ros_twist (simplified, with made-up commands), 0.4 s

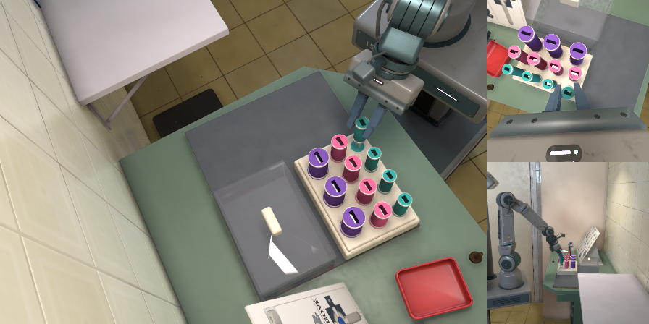R 429 90 142, 45 3 -89, 6 -100 0, 23. Camera 781 285 874, -20 -37 -91, -70 70 -13

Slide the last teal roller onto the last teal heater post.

twist: {linear: {x: 0.000, y: 0.000, z: -0.072}, angular: {x: 0.00, y: 0.00, z: 0.00}}
gripper: {position: 0.000}
